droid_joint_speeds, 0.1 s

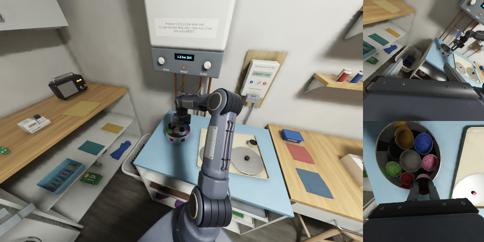R joints 36 31 16 82 -30 64 38, 476 -448 893, 0 0 -100, -75 -66 0, 24. L joints 16 -9 -13 121 54 60 91, 396 231 1088, 58 -70 -41, -61 -71 35, 110. Torso joints 466. Base. Head -41 41. Camera 35 -56 1488, 56 -50 -66, -66 -75 0

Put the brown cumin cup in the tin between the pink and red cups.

[-0.03, 0.01, 0.00, 0.00, -0.01, -0.01, 0.03, 0.74, 0.00, 0.00, 0.00, 0.00, 0.00, 0.00, 0.00, 0.00, 0.000, 0.000, 0.000, 0.00, 0.00, 0.00]
